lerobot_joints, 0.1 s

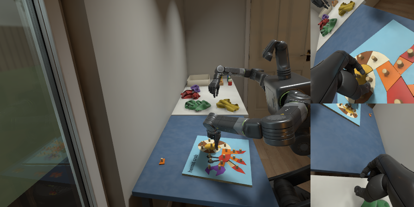R joints 117 89 -96 98 122 -78 -54, 420 -421 153, 0 0 -100, 46 89 0, 12, tips 15 28 124, 15 66 126, 6 43 74, -10 40 66, -22 40 59. L joints 107 63 -107 109 124 -56 -65, 427 200 47, 2 -4 -100, 10 99 -4, 13, tips 16 -27 124, 16 -65 125, 7 -45 67, -10 -42 59, -22 -41 54. Torso joints 175. Base. Camera 441 1207 639, 29 -91 -30, -96 -27 -11
{"right_j1.pos": 116.9, "right_j2.pos": 88.6, "right_j3.pos": -95.6, "right_j4.pos": 98.0, "right_j5.pos": 121.6, "right_j6.pos": -78.2, "right_j7.pos": -53.5, "right_grip.pos": 12, "right_thumb_x.pos": 14.9, "right_thumb_y.pos": 28.0, "right_thumb_z.pos": 124.3, "right_index_x.pos": 14.8, "right_index_y.pos": 66.0, "right_index_z.pos": 125.9, "right_middle_x.pos": 6.3, "right_middle_y.pos": 43.0, "right_middle_z.pos": 73.7, "right_ring_x.pos": -9.8, "right_ring_y.pos": 40.3, "right_ring_z.pos": 65.8, "right_little_x.pos": -21.7, "right_little_y.pos": 39.6, "right_little_z.pos": 59.3, "left_j1.pos": 106.5, "left_j2.pos": 63.5, "left_j3.pos": -106.5, "left_j4.pos": 109.0, "left_j5.pos": 124.2, "left_j6.pos": -56.0, "left_j7.pos": -65.3, "left_grip.pos": 14, "left_thumb_x.pos": 15.7, "left_thumb_y.pos": -26.9, "left_thumb_z.pos": 124.1, "left_index_x.pos": 15.9, "left_index_y.pos": -64.8, "left_index_z.pos": 124.9, "left_middle_x.pos": 6.6, "left_middle_y.pos": -45.1, "left_middle_z.pos": 67.3, "left_ring_x.pos": -10.0, "left_ring_y.pos": -41.6, "left_ring_z.pos": 58.8, "left_little_x.pos": -22.3, "left_little_y.pos": -41.3, "left_little_z.pos": 53.8, "t1.pos": 174.5, "forward.pos": 0.0, "left.pos": 0.0, "turn_left.pos": 0.0}

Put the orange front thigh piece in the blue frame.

{"right_j1.pos": 116.9, "right_j2.pos": 88.6, "right_j3.pos": -95.6, "right_j4.pos": 98.0, "right_j5.pos": 121.6, "right_j6.pos": -78.2, "right_j7.pos": -53.5, "right_grip.pos": 12, "right_thumb_x.pos": 14.9, "right_thumb_y.pos": 27.2, "right_thumb_z.pos": 124.3, "right_index_x.pos": 14.6, "right_index_y.pos": 66.3, "right_index_z.pos": 125.4, "right_middle_x.pos": 6.2, "right_middle_y.pos": 43.1, "right_middle_z.pos": 73.7, "right_ring_x.pos": -9.9, "right_ring_y.pos": 40.4, "right_ring_z.pos": 65.9, "right_little_x.pos": -21.4, "right_little_y.pos": 39.5, "right_little_z.pos": 58.9, "left_j1.pos": 108.6, "left_j2.pos": 67.4, "left_j3.pos": -105.5, "left_j4.pos": 109.7, "left_j5.pos": 124.0, "left_j6.pos": -58.7, "left_j7.pos": -62.9, "left_grip.pos": 13, "left_thumb_x.pos": 15.1, "left_thumb_y.pos": -27.5, "left_thumb_z.pos": 124.1, "left_index_x.pos": 15.5, "left_index_y.pos": -65.7, "left_index_z.pos": 124.9, "left_middle_x.pos": 6.6, "left_middle_y.pos": -43.1, "left_middle_z.pos": 72.3, "left_ring_x.pos": -10.0, "left_ring_y.pos": -40.6, "left_ring_z.pos": 64.8, "left_little_x.pos": -21.3, "left_little_y.pos": -39.3, "left_little_z.pos": 57.8, "t1.pos": 174.6, "forward.pos": 0.0, "left.pos": 0.2, "turn_left.pos": 0.0}
